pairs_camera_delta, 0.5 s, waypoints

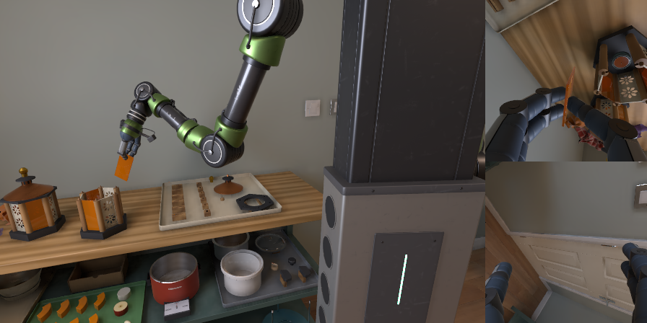R 559 -92 1087, 10 27 96, 3 -96 27, 126, tips 0 -75 146, 12 74 147, -12 74 147. L -423 -23 968, -38 76 53, -23 48 -85, 0, tips 0 9 145, 12 -7 146, -12 -7 146. Base. Camera 487, -3 -96 -29

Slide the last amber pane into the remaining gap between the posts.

R: position x=-1 y=+0 z=+0 index index_x=+0 index_y=+0 index_z=+0 middle middle_x=+0 middle_y=+0 middle_z=+0 | L: position x=-26 y=+0 z=-66 rotation rx=-21.2 ry=+54.6 rz=-3.3 thumb thumb_x=+0 thumb_y=-7 thumb_z=-3 index index_x=+0 index_y=+6 index_z=-2 middle middle_x=+0 middle_y=+5 middle_z=-2 | base forward=+0 left=+0 turn_left=+0.0
